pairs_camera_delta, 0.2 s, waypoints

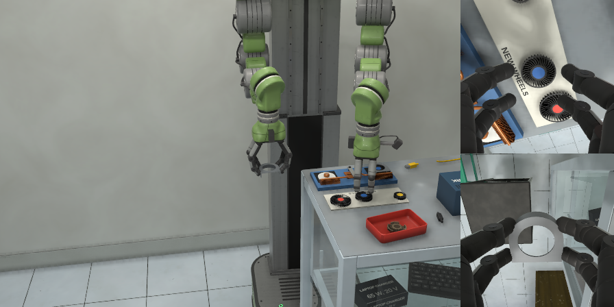R 113 39 1637, 5 89 44, 99 -10 8, 39, tips 19 -28 146, 18 26 146, -18 32 146, -18 -34 146. L 370 79 1568, 5 90 44, -25 43 -86, 47, tips 19 32 146, 18 -31 147, -18 -31 146, -18 31 147. Base. Camera 836, -5 -90 -44

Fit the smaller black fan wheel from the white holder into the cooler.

R: position x=+0 y=+0 z=+0 grip=-15 thumb thumb_x=-1 thumb_y=+23 thumb_z=-7 index index_x=+4 index_y=-33 index_z=-14 middle middle_x=+4 middle_y=-38 middle_z=-16 ring ring_x=+4 ring_y=+38 ring_z=-15 | L: position x=+0 y=+2 z=+1 grip=+1 thumb thumb_x=+0 thumb_y=+1 thumb_z=+0 middle middle_x=+0 middle_y=+0 middle_z=+0 ring ring_x=+0 ring_y=+0 ring_z=+0 | base forward=+0 left=+0 turn_left=+0.0
